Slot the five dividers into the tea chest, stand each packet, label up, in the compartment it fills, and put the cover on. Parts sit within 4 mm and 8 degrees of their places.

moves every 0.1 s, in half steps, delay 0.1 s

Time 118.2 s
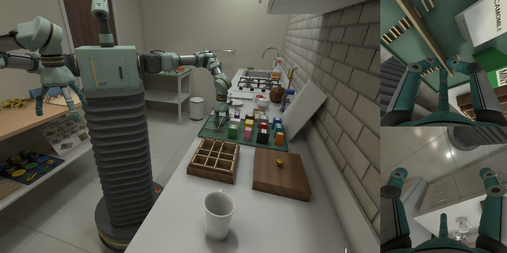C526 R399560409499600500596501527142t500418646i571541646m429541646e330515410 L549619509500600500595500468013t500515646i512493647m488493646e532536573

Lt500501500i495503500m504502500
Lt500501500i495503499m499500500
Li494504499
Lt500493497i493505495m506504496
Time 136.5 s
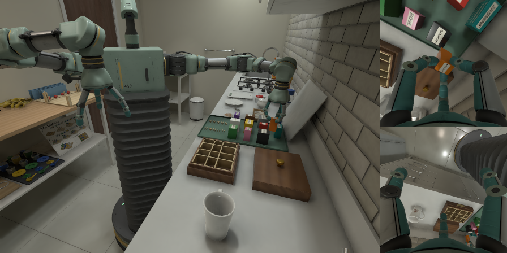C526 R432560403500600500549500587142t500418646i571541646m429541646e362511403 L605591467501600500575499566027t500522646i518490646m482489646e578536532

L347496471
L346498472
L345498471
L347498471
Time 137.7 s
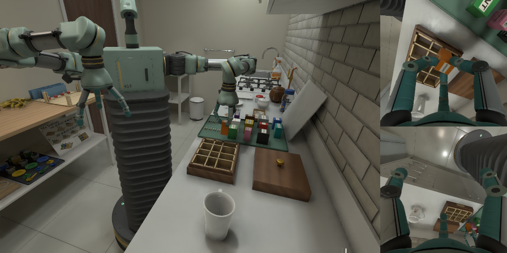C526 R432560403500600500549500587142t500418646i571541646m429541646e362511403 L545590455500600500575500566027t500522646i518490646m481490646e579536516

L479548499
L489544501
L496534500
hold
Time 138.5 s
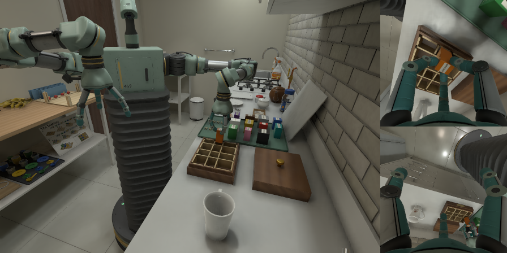C526 R432560403500600500549500587142t500418646i571541646m429541646e362511403 L541600454500600500575500566027t500523646i518490646m481490646e579540513

Lt500491496i494506497m508508495
Lt500492497i496504498m507506496
hold
Lm506506497
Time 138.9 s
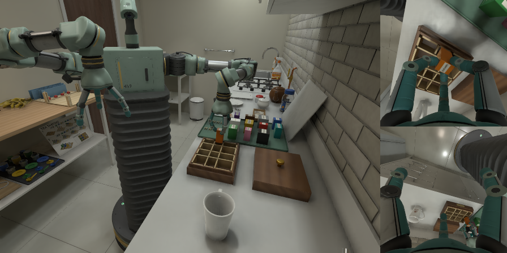C526 R432560403500600500549500587142t500418646i571541646m429541646e362511403 L541600454500600499576500566027t500523646i518491646m481490646e579540513

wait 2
L496498500
L494500497501500497500
L490502494
L490506494501498497500
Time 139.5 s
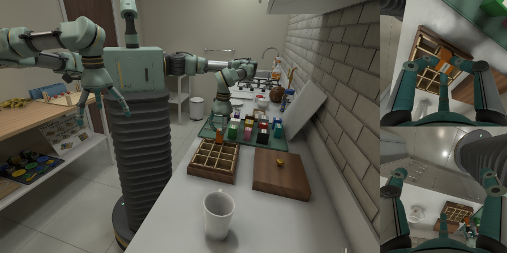C526 R432560403500600500549500587142t500418646i571541646m429541646e362511403 L541600453500600500576500565027t500523646i518490646m481490646e579540513

L494508497
L496510500
L496512502
L496512502
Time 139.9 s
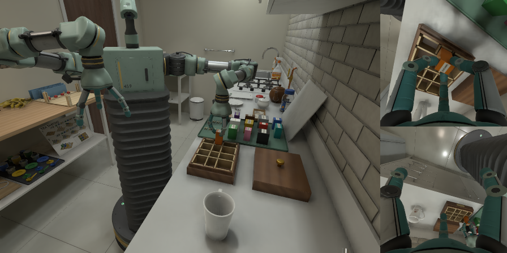C526 R432560403500600500549500587142t500418646i571541646m429541646e362511403 L540602453501600500575499566027t500523646i518490646m481490646e579541511

L496514502
L496514502
L498514501
L498512501
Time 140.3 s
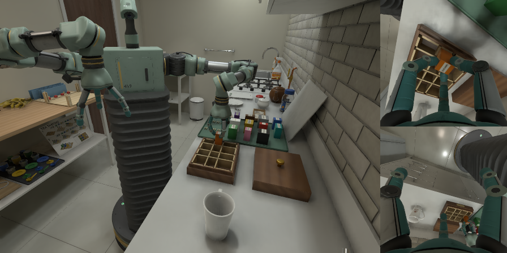C526 R432560403500600500549500587142t500418646i571541646m429541646e362511403 L540605453501600500575499566027t500523646i518490646m481490646e579542511

L498512501
L496512502
L496514502
L496514502i497504498m506507496
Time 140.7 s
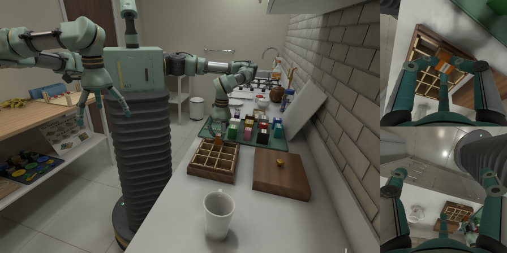C526 R432560403500600500549500587142t500418646i571541646m429541646e362511403 L540607453501600500575499566027t500523646i518490646m481490646e578543511

L496514502
L496512502
L496512502
L498512501
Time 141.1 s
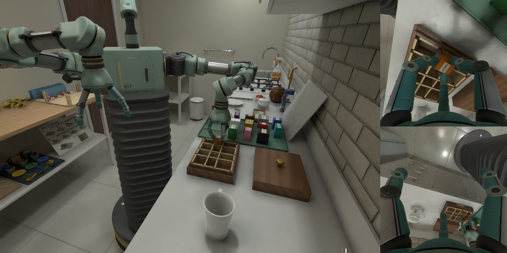C526 R432560403500600500549500587142t500418646i571541646m429541646e362511403 L540610453501600500575499566028t500523646i519491646m481490646e578544511

L498512501
L498512501
hold
hold
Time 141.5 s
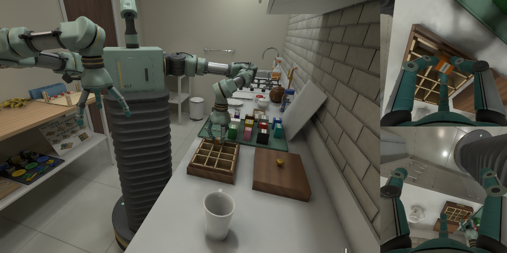C526 R432560403500600500549500587142t500418646i571541646m429541646e362511403 L540612452501600500575499566028t500523646i519491646m481490646e578544511

hold
L497500504t500493497i497503499m504505498
Lt500498499i499501499m501502499
Lt500501500i501500500m499500500
Lt500502500i502499500m498499500
Lt500502500i502499500
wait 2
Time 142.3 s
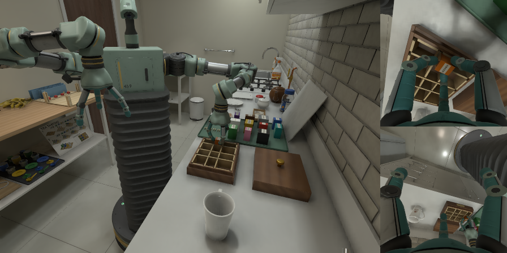C526 R432560403500600500549500587142t500418646i571541646m429541646e362511403 L540612453501600500575499566032t500525646i520490646m479489646e578545511

hold
L499480503t500499500
L503464505
L518448513
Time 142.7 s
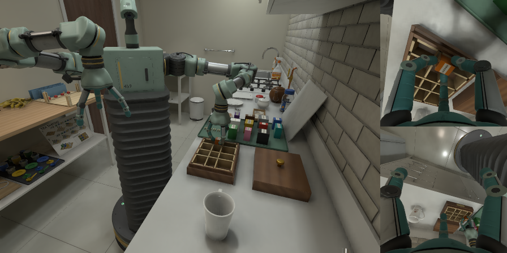C526 R432560403500600500549500587142t500418646i571541646m429541646e362511403 L540612453501600500575499566033t500526646i521489646m479489646e578545511

L534446527500502500500
L562458544t500501500i502498500m499499500
L584474562i502498501
L604486574500502500500t500502501i502498501m498498501
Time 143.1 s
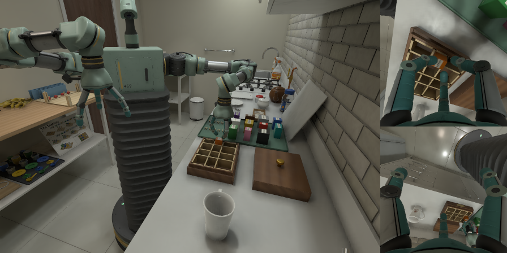C526 R432560403500600500549500587142t500418646i571541646m429541646e362511403 L544605456501600500575499566032t500525646i521489646m479488646e579541517

L613494583
L620496586500504500500i501499500
L620498586
L620498586e477484593
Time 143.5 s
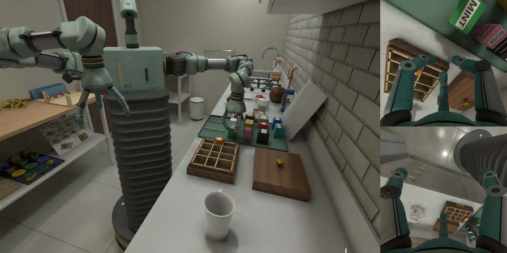C526 R432560403500600500549500587142t500418646i571541646m429541646e362511403 L564604469500600500576500565037t500527647i523487647m477487647e576536540

L620496586499502498500e476486583
L621496585e476494571
L620496586499502498500
L615498582500502500500
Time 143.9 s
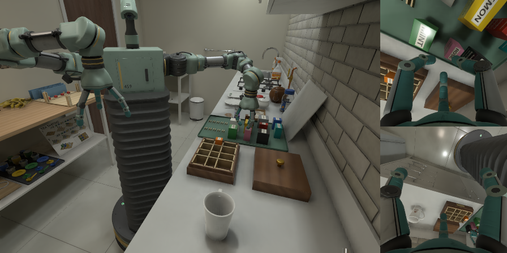C526 R432560403500600500549500587142t500418646i571541646m429541646e362511403 L581604480500600500577500564038t500527647i523487646m477487647e573534550

L606498578500504500500
L593498569
L581496559
L566502549
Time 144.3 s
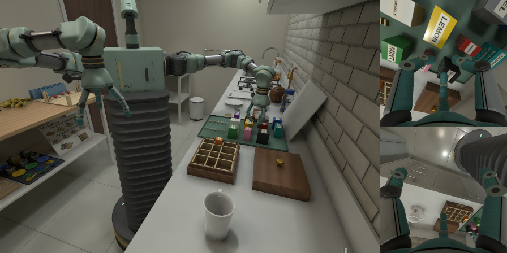C526 R432560403500600500549500587142t500418646i571541646m429541646e362511403 L598604492500600500578500562038t500527647i523487646m477487647e571533556

L553508540
L537510528
L524508519
L512504510
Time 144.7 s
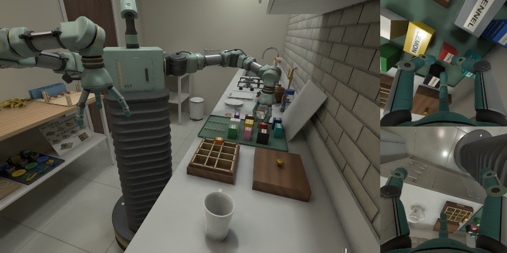C526 R432560403500600500549500587142t500418646i571541646m429541646e362511403 L609605499500600500578500562038t500527647i523487646m477487647e570532557

L503502505
hold
L496500502
hold
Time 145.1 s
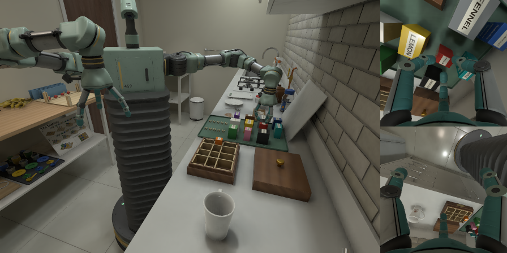C526 R432560403500600500549500587142t500418646i571541646m429541646e362511403 L610606500500600500578500562038t500527647i523487646m477487647e570532557

hold
hold
L496512500
L494526501
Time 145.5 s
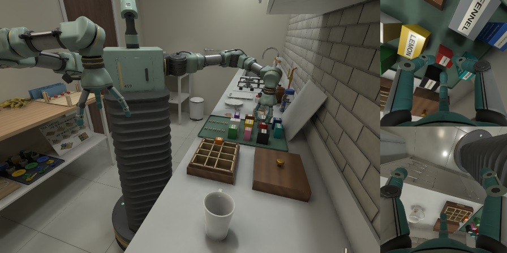C526 R432560403500600500549500587142t500418646i571541646m429541646e362511403 L610607500500600500578500562038t500527647i523487646m477487647e570532557

L494536501
L495534503
L496522502
hold
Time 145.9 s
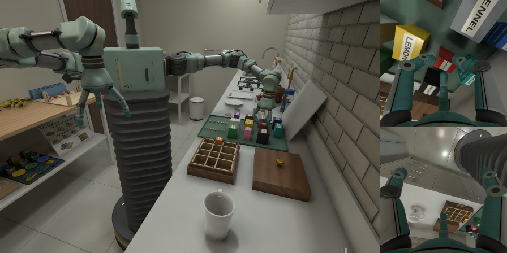C526 R432560403500600500549500587142t500418646i571541646m429541646e362511403 L609612500500600500578500562038t500527647i523487646m477487647e571533556

hold
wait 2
Lt500495500i496502500m504502500
hold
Lt500495500i496502500m504502500
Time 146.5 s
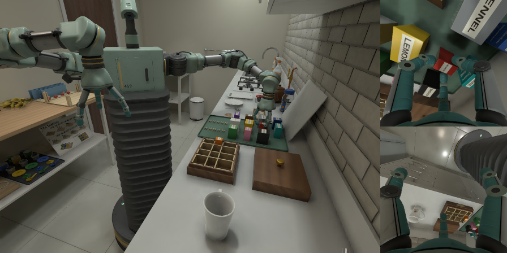C526 R432560403500600500549500587142t500418646i571541646m429541646e362511403 L609613500500600500578500562034t500525647i522488647m478487647e571533556

Lt500499500i498501500m502501500
Lt500496498i496502498m505503498
Lt500493497i491505496m509506496
Lt500489496i487507494m513508494
Lt500490496
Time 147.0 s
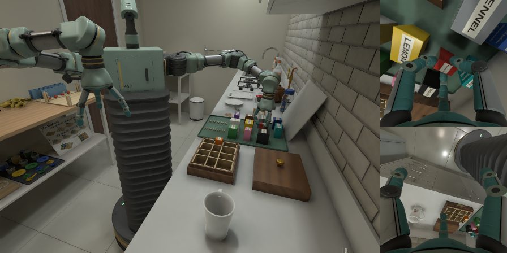C526 R432560403500600500549500587142t500418646i571541646m429541646e362511403 L609613500500600500578500562030t500522646i520488646m480488647e571533556

Lm512507494
hold
Li488507495m513508494
Lt500490496
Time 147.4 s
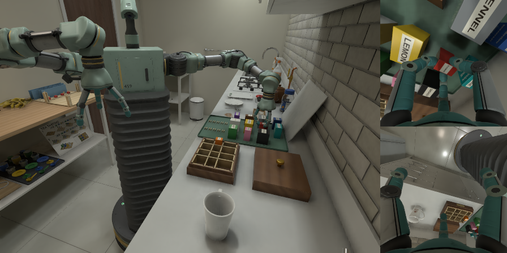C526 R432560403500600500549500587142t500418646i571541646m429541646e362511403 L609613500500600500578500562028t500521646i519489646m481489646e571533556

Li488507494
hold
L496494502
L496478502
L496456502e498502505
L495422498
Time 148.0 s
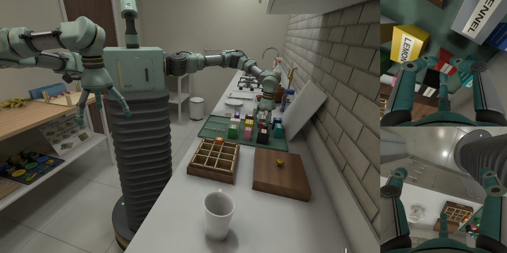C526 R432560403500600500549500587142t500418646i571541646m429541646e362511403 L609613500500600500578500562028t500521646i519489646m481489646e571533556

L487394496
L468388485
L444398475500498500500
L414426457
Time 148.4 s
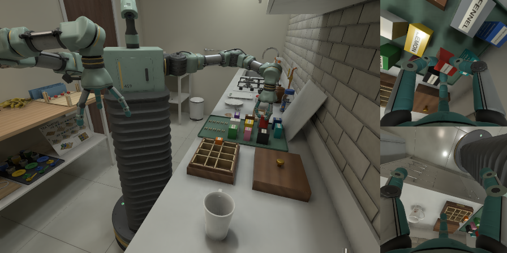C526 R432560403500600500549500587142t500418646i571541646m429541646e362511403 L607597499500600500578500562027t500521646i519489646m481489646e569531559

L392452444
L373474433e511508478
L364488429e517518468
L361494428501498502500
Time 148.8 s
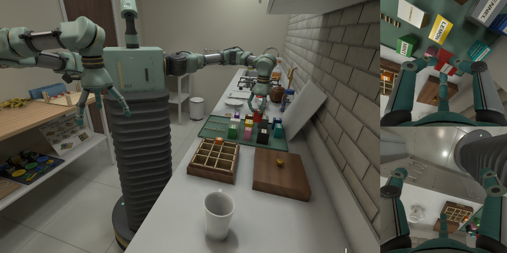C526 R432560403500600500549500587142t500418646i571541646m429541646e362511403 L594590492501600500578500563027t500521646i519489646m481489646e569530558

L358496427
L359496429
L358496427
L358496427
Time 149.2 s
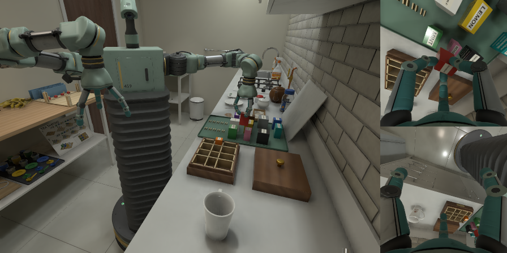C526 R432560403500600500549500587142t500418646i571541646m429541646e362511403 L572590480501600500577499564027t500521646i519489646m481489646e573533551

L359496429500498500500
L365498431i490507495m513509493
L372498436
L386496442
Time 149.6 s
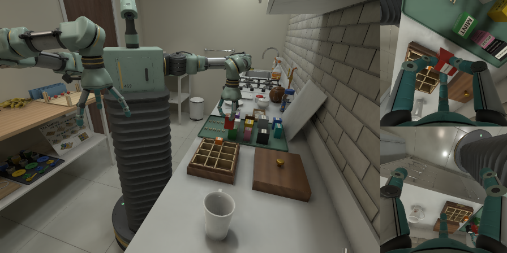C526 R432560403500600500549500587142t500418646i571541646m429541646e362511403 L551590469501600500577499564027t500521646i519489646m481489646e578536533

L400498451
L418506459499498503500
L434516469e496512419
L452522478e494514442
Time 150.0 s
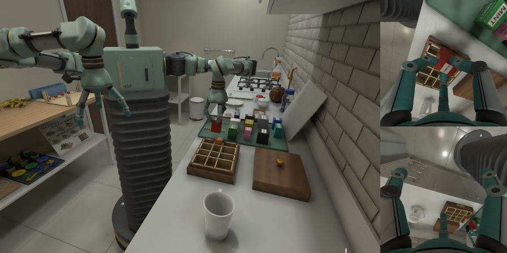C526 R432560403500600500549500587142t500418646i571541646m429541646e362511403 L534590460501600500576499565027t500522646i519490646m481489646e579539514

L468522487500500500500
L481514494
hold
hold
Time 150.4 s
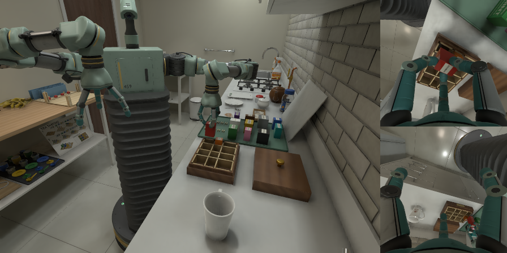C526 R432560403500600499549500587142t500418646i571541646m429541646e362511403 L528593457500600500576500565027t500522646i519490646m481489646e578541506

hold
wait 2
Li489506495m512509493
hold
hold
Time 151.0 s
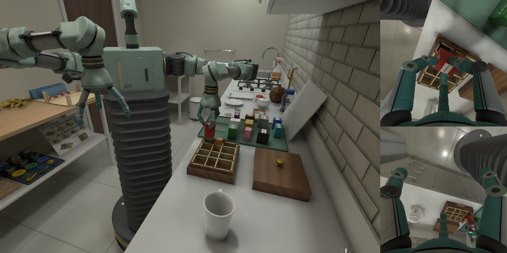C526 R432560403500600500549500587142t500418646i571541646m429541646e362511403 L528594457500600500576500565027t500522646i519490646m481489646e578541506

hold
hold
L496500502499498498500
L495504503500494496500
L495510503
